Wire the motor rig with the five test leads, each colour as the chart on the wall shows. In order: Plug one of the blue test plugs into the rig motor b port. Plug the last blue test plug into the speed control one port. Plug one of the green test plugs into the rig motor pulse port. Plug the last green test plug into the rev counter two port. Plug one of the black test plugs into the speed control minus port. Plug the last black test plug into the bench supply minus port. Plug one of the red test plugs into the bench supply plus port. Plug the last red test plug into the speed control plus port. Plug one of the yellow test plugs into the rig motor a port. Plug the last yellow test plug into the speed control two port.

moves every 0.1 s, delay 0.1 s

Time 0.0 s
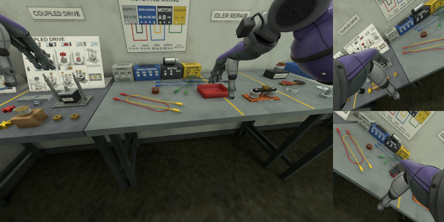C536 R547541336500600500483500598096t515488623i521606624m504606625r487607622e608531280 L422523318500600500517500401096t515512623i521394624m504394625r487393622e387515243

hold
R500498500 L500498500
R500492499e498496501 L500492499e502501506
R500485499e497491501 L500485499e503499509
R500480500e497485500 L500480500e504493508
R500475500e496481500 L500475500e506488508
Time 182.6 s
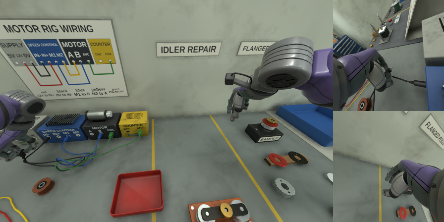C536 R562564329500600500534500594026t515526624i523567625m506567625r490540566e618522266 L366598310501600500575500566001t518465606i519444607m506455563r490457556e390529256

L470502495500503501500e498499498
L471502495500503501500e498501498
L470501495500503501500e498503496
L471502495500503500500
L471502495501503500500
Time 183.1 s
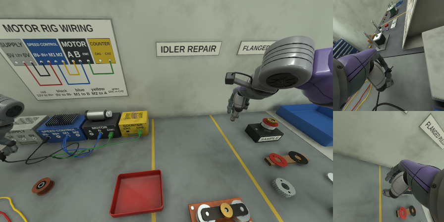C536 R562564329500600500534500594026t515526624i523567625m506567625r490540566e618522266 L350599308500600499579500562001t519465606i519444607m506455563r490457556e389529254

L471503494
L474502494500502501500t499485492i503513492r500499499
L479502495
L489501498500501500500
L496500500
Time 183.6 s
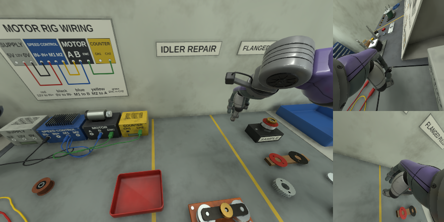C536 R562564329500600500534500594026t515526624i523567625m506567625r490540566e618522266 L336600305500600500581500559001t519465606i519444608m506455563r490457556e389533254

hold
hold
hold
hold
hold
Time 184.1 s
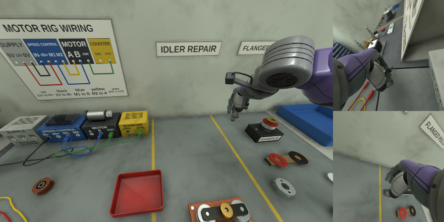C536 R562564329500600500534500594026t515526624i523567625m506567625r490540566e618522266 L335600305500600500581500559001t518465606i519444608m506455563r490456555e389533254

hold
hold
hold
hold
hold
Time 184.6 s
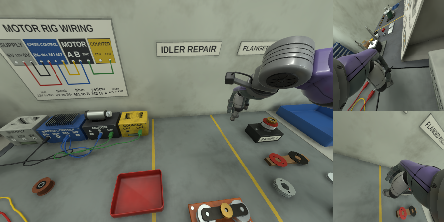C536 R562564329500600500534500594026t515526624i523567625m506567625r490540566e618522266 L336600305500600500581500559001t518465606i519444608m506455563r490456555e389533254

hold
hold
hold
hold
hold
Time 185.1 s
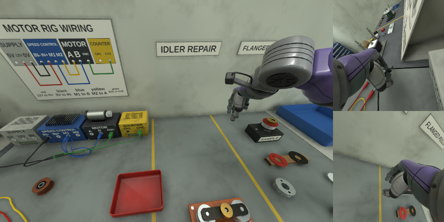C536 R562564329500600500534500594026t515526624i523567625m506567625r490540566e618522266 L336600305500600500581500559001t518465606i519444608m506455563r490456555e389533254

hold
hold
hold
hold
hold
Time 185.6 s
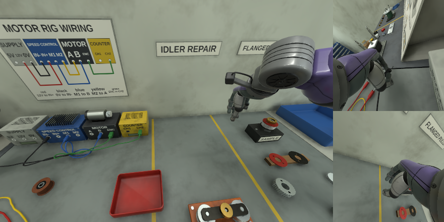C536 R562564329500600500534500594026t515526624i523567625m506567625r490540566e618522266 L336600305500600500581500559001t518465606i519444608m506455563r490456555e389533254

hold
hold
hold
hold
L510504500500505500500
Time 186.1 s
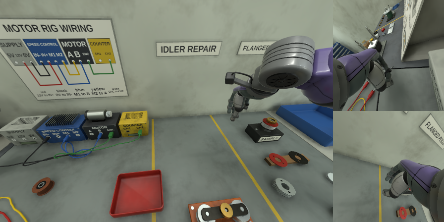C536 R562564329500600500534500594026t515526624i523567625m506567625r490540566e618522266 L336600305500600500581500559001t518465606i519444608m506455563r490456555e389533254

L520508500500511500500
L521510500500515500500
L518512500500516500500
L515515501500517500500
L512516501500516499500
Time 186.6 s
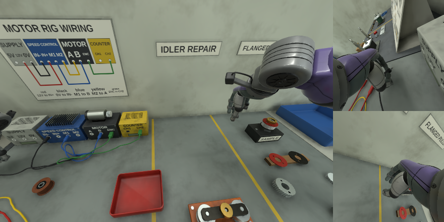C536 R562564329500600500534500594026t515526624i523567625m506567625r490540566e618522266 L345605305499600500592501538001t517465606i519444608m506455563r490456555e384532246

L508517500500512499500
L505515499500507500500
L502508500
hold
L500500500500500499500
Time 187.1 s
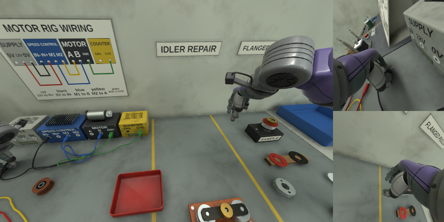C536 R562564329500600500534500594026t515526624i523567625m506567625r490540566e618522266 L348612305500600500597500524000t517465606i519444608m506455563r490456555e383534242

hold
hold
Lt501489495i502510494
Lt501496498i501504498
Lt500501500i500499500
Lt500501500
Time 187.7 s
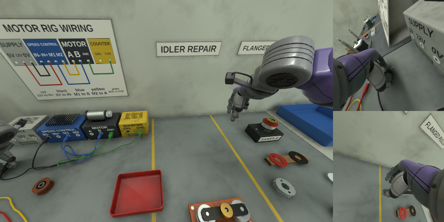C536 R562564329500600500534500594026t515526624i523567625m506567625r490540566e618522266 L348612305501600500597500524001t517466606i518443608m506455563r490456555e383534242

Lt500502500i500499500
Lt500502499i500499499
Lt500506500i499493499m500500502r500501502
Lt499512500i498486499m500501506r500502506
Lt499511502i498487500m500500506r500503506
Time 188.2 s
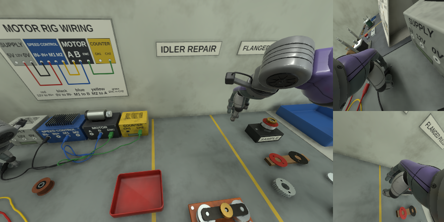C536 R562564329500600500534500594026t515526624i523567625m506567625r490540566e618522266 L348612305501600500597500524009t517471606i518437607m506455564r490457557e383534242

Lt500506500m500500506r500502506
Lm500500505r500501505
Lt500500499m500501504
Lr500500502
Lm500500501r500500501
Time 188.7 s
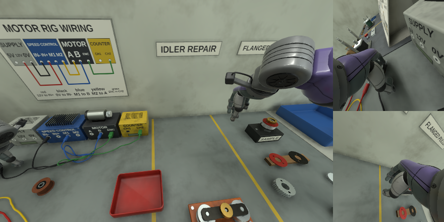C536 R562564329500600500534500594026t515526624i523567625m506567625r490540566e618522266 L348612305501600500597500524023t517479606i516426607m506457573r490460565e383534242

Lm500500501
L500497500
L500492500
L500483498
L501475495
L502471493
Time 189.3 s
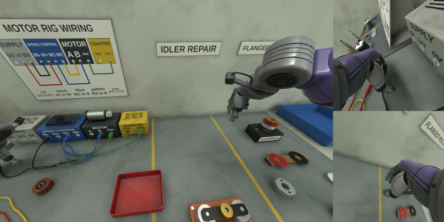C536 R562564329500600500534500594026t515526624i523567625m506567625r490540566e618522266 L348608305501600500597500524022t516479606i516426608m506457574r490460566e382532240

L502470493
L501472494
L501477495
L501484496
L500492498
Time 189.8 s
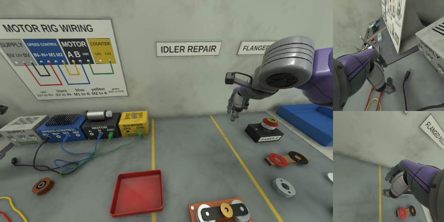C536 R562564329500600500534500594026t515526624i523567625m506567625r490540566e618522266 L349593301501600500597500524022t516479606i516426608m506457574r490460566e380529233

L500497499
hold
L500499500
hold
hold
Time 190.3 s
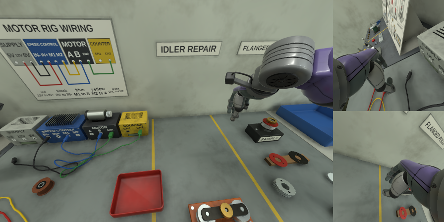C536 R562564329500600500534500594026t515526624i523567625m506567625r490540566e618522266 L349590301501600499597500524022t516479606i516426608m506457574r490460566e380528232

hold
hold
hold
Lt500501501i500499502m500500501
Lt501505509i500493511m499499512
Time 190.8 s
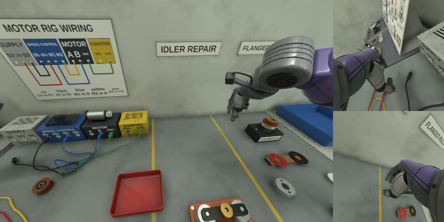C536 R562564329500600500534500594026t515526624i523567625m506567625r490540566e618522266 L349590301501600500597500524022t516479606i516426608m506457574r490460566e380528232

Lt503516516i501481517m498488533
Lt501526515i505473513m499458546
Lt498527507i507479505m501446537
Lt498516501i506490500m502452516
Lt498507499i503497499m502473502
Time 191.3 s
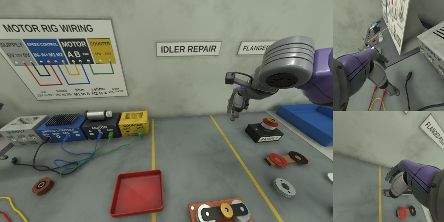C536 R562564329500600500534500594026t515526624i523567625m506567625r490540566e618522266 L349590301501600500597500524089t517508624i522396625m505411626r490460566e380528232

hold
Lt499501500
Lm500499500
hold
L501499502500496500500t500490502i501503500m500506500
L501496505500489500500t500489502i501508500m500511500
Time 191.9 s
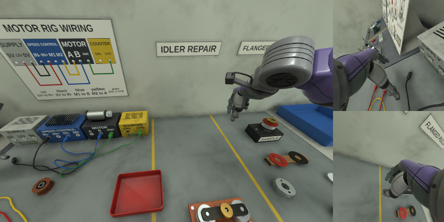C536 R562564329500600500534500594026t515526624i523567625m506567625r490540566e618522266 L349590301501600500597500524096t515512623i523399626m507394625r490460566e380528232

L501495508500485500500t500489501i500507499m500511500e508495522
L501495509500483501500t500490500i500505499m500512500e509494525
L501495509500483501500t500491499i500506499m500512500e510496526
L502496509500483500500t500491500i500510500m500512500
L502498509500482500500t500490500i500510500m500512500
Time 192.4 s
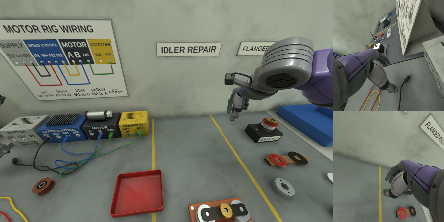C536 R562564329500600500534500594026t515526624i523567625m506567625r490540566e618522266 L349588305500600500587500548069t515495625i524409626m507411625r490460566e384526244

L502500509500482500500t500489500i500511500m500512500
L501504508500485501500t500491500i500511500m500512500
L501508506500489501500t500491500i500512500m500511500
L501508503500494500500t500490500i500506500m500506500
L500505502500497500500t500496500i500506500m500504500
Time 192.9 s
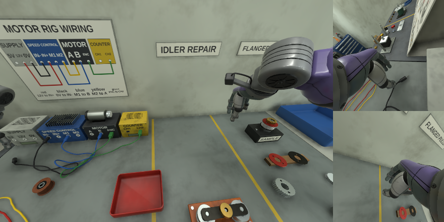C536 R562564329500600500534500594026t515526624i523567625m506567625r490540566e618522266 L350590309500600500570500572037t515481625i524428626m507430626r490460566e391529256

Lt500495500
L500501500500499500500t500497499i500504499m500503499
L500501500t500488497i499507498m499505498r500500498
Lt500499500i500501500m500499500r500500501
Li500498501m500498501r500500501
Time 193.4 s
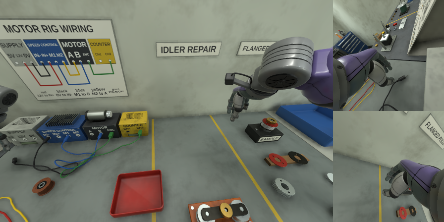C536 R562564329500600500534500594026t515526624i523567625m506567625r490540566e618522266 L350591309500600500567500574020t515471624i523436625m506436625r490460565e392530258

hold
hold
L499512501500501500500
L498525502500502500500
L498532502500502500500
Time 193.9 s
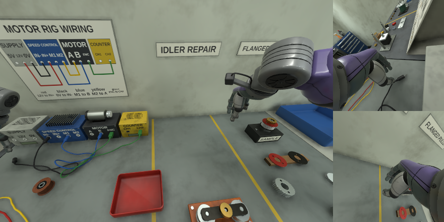C536 R562564329500600500534500594026t515526624i523567625m506567625r490540566e618522266 L350595310500600500568500573023t515472625i523434626m506434626r490460566e392531259

L498532501
L499526500
L500517501
L500510500
L500505500500501500500
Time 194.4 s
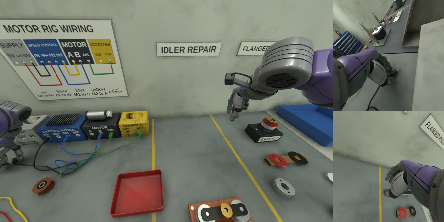C536 R562564329500600500534500594026t515526624i523567625m506567625r490540566e618522266 L349608310500600500569500573023t515472625i523434626m506434626r490460566e394539261

L500502500
hold
hold
Lt500494500i500506500m500506500
hold
Li500507500m500506500
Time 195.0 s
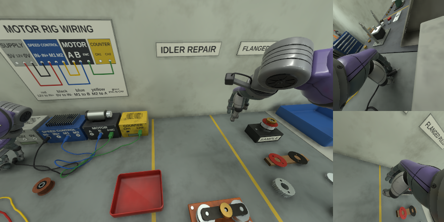C536 R562564329500600500534500594026t515526624i523567625m506567625r490540566e618522266 L349609310500600500569500572019t515470625i524435626m506437626r490460566e394540261

L500503500t500494500i500508499m500506500
Li500509499m500506500
Li500509499m500506500
Lt500497499i499503499m500502499
L501503501t500491497i499504498m500503498r500500498
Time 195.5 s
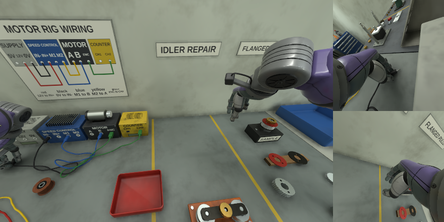C536 R562564329500600500534500594026t515526624i523567625m506567625r490540566e618522266 L349608310499600500569500572008t515466625i525442627m506444626r490460566e394540261

Lt501487495i498506497m499504497r500500497
Lt502487496m499505497r500500497
Li498509497m500506497r500500497
Lr500500497
L501501500t501489496r500500497
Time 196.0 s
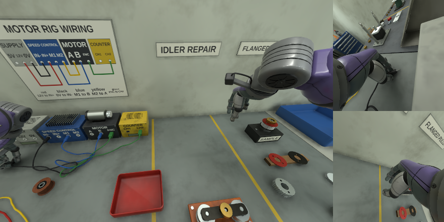C536 R562564329500600500534500594026t515526624i523567625m506567625r490540566e618522266 L349609310499600500569500572006t515464624i524441626m506444625r490460562e394540261

L502499500e499496500
L503494499500504500500r500499497e494489493
L504486498500511500500t501490497i499507498m499505498
L505481496500517500500t501492498i499506499m499504499r500499497
L508482494500522500500t502491497i499506498r500499498
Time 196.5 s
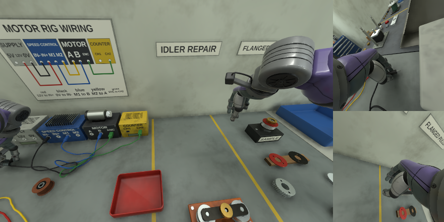C536 R562564329500600500534500594026t515526624i523567625m506567625r490540566e618522266 L350605309499600500577501564006t514464624i524442626m506444625r490459558e391536258

L509485494500525499500t502489497m500504498
L509488494500526499500t502488496i498507497m500505497r500499499
L509491494500525500500t502487496r500499499
L509493494500525500500e489494471
L507495496500520500500
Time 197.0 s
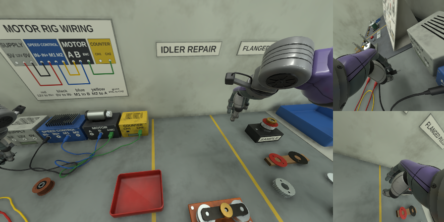C536 R562564329500600500534500594026t515526624i523567625m506567625r490540566e618522266 L355598306499600500597501523006t515464624i524442626m506445625r490457556e382530240

L503497498
L500500499500502499500t502490497i499507498m500504499
Lt501491498i499506498m500503499
hold
Lr500500501
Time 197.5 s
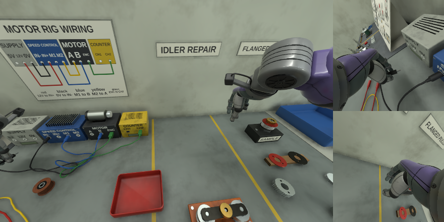C536 R562564329500600500534500594026t515526624i523567625m506567625r490540566e618522266 L356597305500600500600500509006t515465624i524442626m507444625r490457555e380529234

hold
hold
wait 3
L500502508502496500500
L500504517504491500500
L499504521505489500500
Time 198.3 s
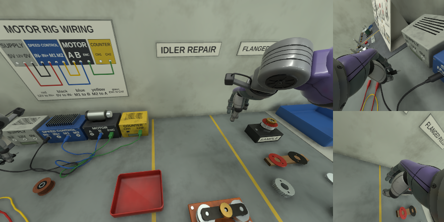C536 R562564329500600500534500594026t515526624i523567625m506567625r490540566e618522266 L356597307500600502599500512006t514465625i524442626m507444625r490457556e381529236

L499504521505489501500t502489496m499504498
L499504520503493501500t502488496
L499503519502497500500t502487496i499507498m500505498r500500499
L498501518501499500500t502490497
L498501515t501491497i499506498m500504498
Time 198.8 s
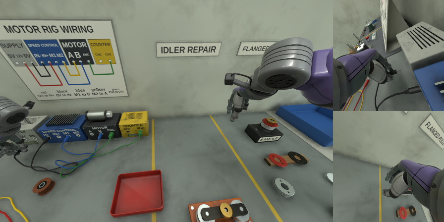C536 R562564329500600500534500594026t515526624i523567625m506567625r490540566e618522266 L356599318499600508596499527006t514464624i524442626m506444625r490457556e385531248

L499500512
L499500509r500500501
L499500507
L499500505
L500499504
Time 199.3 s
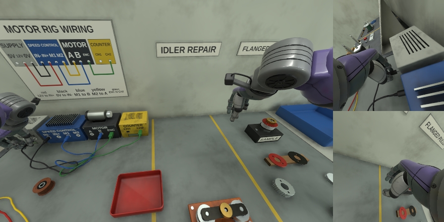C536 R562564329500600500534500594026t515526624i523567625m506567625r490540566e618522266 L355600324499600508596499527006t514465624i524442626m506445625r490457556e389532254

L500500504
hold
L500500502t502489497i499506498
Lt503488497i499507498m500505498
Lt503487496r500500499
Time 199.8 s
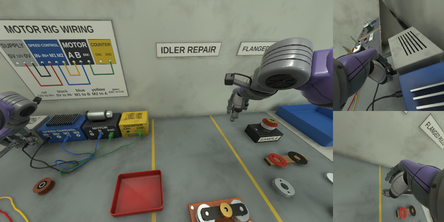C536 R562564329500600500534500594026t515526624i523567625m506567625r490540566e618522266 L355600325499600508596499527006t514465624i524443626m506445625r490457556e390532256

Lt503486495i498508497m499506497
L500500504t503485495i498509497m499507497
L500500506
L501500507t504485495
L502500508
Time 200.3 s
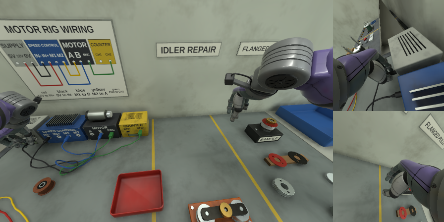C536 R562564329500600500534500594026t515526624i523567625m506567625r490540566e618522266 L355600326499600508596499527005t513464624i524443626m506444625r490457556e390532257

L502500508
L502500507
hold
hold
L501499502e500494501
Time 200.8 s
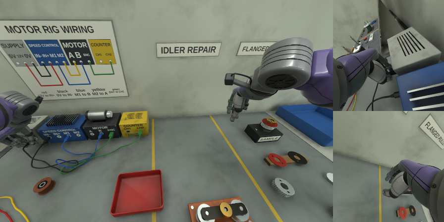C536 R562564329500600500534500594026t515526624i523567625m506567625r490540566e618522266 L355600327499600508596499528005t512464624i525443626m506444626r490457556e391533258

L501499499e497496496
L501499498e497497496
L501499498e498498497
L501499498t502486496i498508497
Lt502485495i497509496
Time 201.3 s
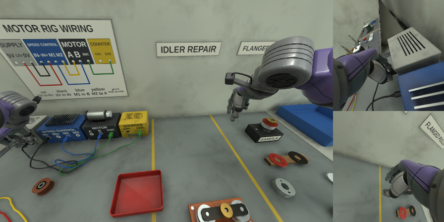C536 R562564329500600500534500594026t515526624i523567625m506567625r490540566e618522266 L355599326499600509596499527005t514464624i525442626m506445626r490457556e390531256

hold
Lt502485495
Li498510497
L499499499
L499499501
hold
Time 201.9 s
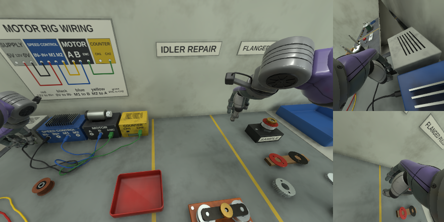C536 R562564329500600500534500594026t515526624i523567625m506567625r490540566e618522266 L355599326499600509596499527005t514464624i524442626m506444626r490457556e390531256

Lt502487496i498508497
Lt502488496m500506497
Lt502489497i499507498
L500500500m500505498
Lt502493498i499505498m500502498r500501502
L500501499499501500500t502499499i499499499m500497499r500501505
L499502499495506500500t501504500i500496500m500494500r500502509
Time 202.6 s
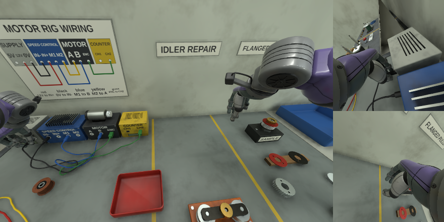C536 R562564329500600500534500594026t515526624i523567625m506567625r490540566e618522266 L355599326499600509596499527006t514464625i525442626m506444626r490457556e390531256

L497504499492510500500t501504500i499496500m500494500r500502508
L498503499494507500500t501504500r500501505
Lt500501500m500499500
L500500500r500500501
hold
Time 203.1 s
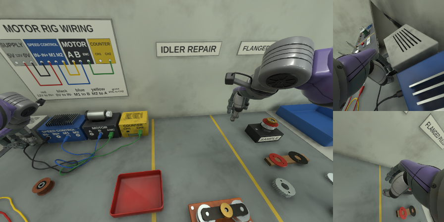C536 R562564329500600500534500594026t515526624i523567625m506567625r490540566e618522266 L354601325499600500599501517016t515469624i523438626m506438625r490460566e391531257

Lt500496500i500504500m500503500
Lt500494500i500506500m500505500
Lt500494500i500507500m500505500
Lt500500499i500507500m500505500
Lt500501499i500502499m500505500
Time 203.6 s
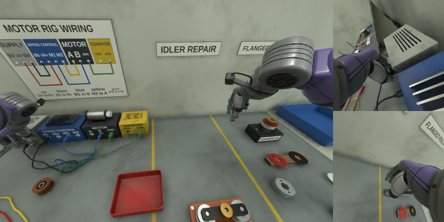C536 R562564329500600500534500594026t515526624i523567625m506567625r490540566e618522266 L354601325499600500599501517008t515466625i524442627m506443626r490460566e391531257

Lm500506499
Lt501492498i499507498m500503499
Lt502477493i498514496m499507496r500500498
Lt504466485i496520492m499513491r500500497
Lt505463482i494522490m499516490r500500497
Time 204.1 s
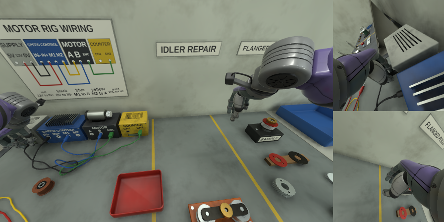C536 R562564329500600500534500594026t515526624i523567625m506567625r490540566e618522266 L354601325499600500598501517005t515466624i525445626m506446625r490460565e391531257

L500500501t505463482r500500497
L500500505r500500497
L501500510r500500497
L503500512500501499500m500516491r500499497
L505500513
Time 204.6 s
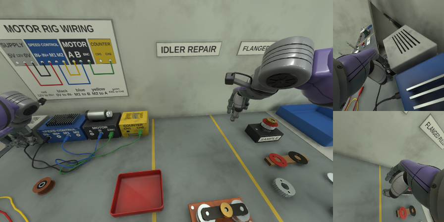C536 R562564329500600500534500594026t515526624i523567625m506567625r490540566e618522266 L354601327499600500598501518004t513466624i525446626m505446625r490460560e392532259

L506500513t507463482i493522490r500499497
L507500514
L506500513
L504500511t507463482m498518490r500499499
L504500510
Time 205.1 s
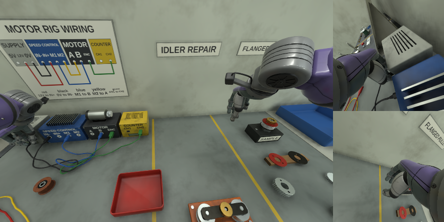C536 R562564329500600500534500594026t515526624i523567625m506567625r490540566e618522267 L354601329500600499598501518004t512464624i525445627m506446625r490458557e394533262

hold
hold
L503501506t507466484i493522490m497517490r500499499
L502501502t505473489i494518493m498514493
L501501499t504478492i495516494m498511495
L501501498t503481494i497515495m497510496
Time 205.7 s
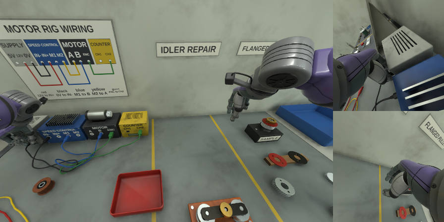C536 R562564329500600500534500594026t515526624i523567625m506567625r490540566e618522266 L354600328500600499598500518004t513465624i525444627m508446626r490457556e393533261

L501501498t503483495i498514495m497509496
Lt502485496i497513496m499508497
Lt502486496i496512496m500507497
hold
Lt501487496i496511496m499506497
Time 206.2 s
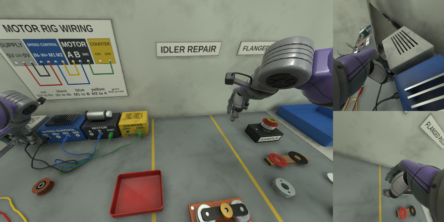C536 R562564329500600500534500594026t515526624i523567625m506567625r490540566e618522266 L354600327500600500599500517006t515466625i526445627m507446626r490457555e392532259

Lt501491497i497506498m499502498r500501503
Lt500500499i499497499m500494499r500503506
Lt500505499i500490499m500489499r500501507
Lt500507500i500490499m500489500r500502507
Li499491499r500501505
